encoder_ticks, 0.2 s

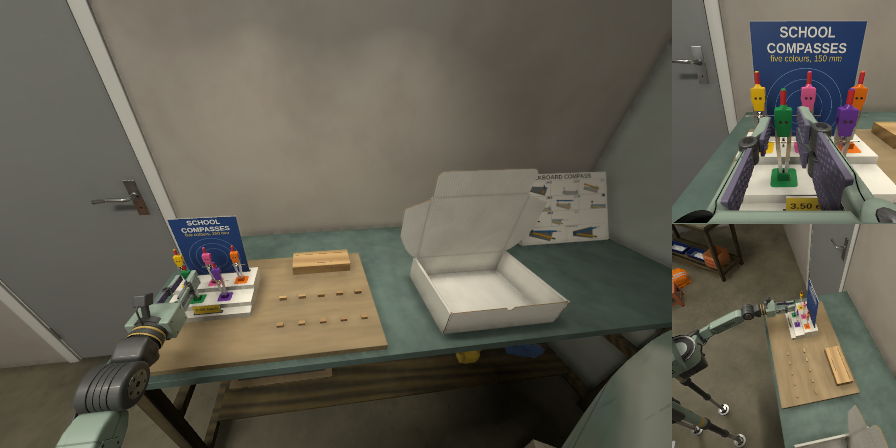R joints -89 54 85 123 121 24 -1, 805 66 141, 90 -43 -2, -43 -90 -1, 30. Torso joints 615. Base. Camera 233 -47 569, 73 -45 -51, -52 -85 0
1033,2658,3010,3448,3427,2319,2034,30,615,0,0,2048

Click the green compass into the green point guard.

1011,2663,3022,3460,3414,2315,2043,30,615,0,0,2048
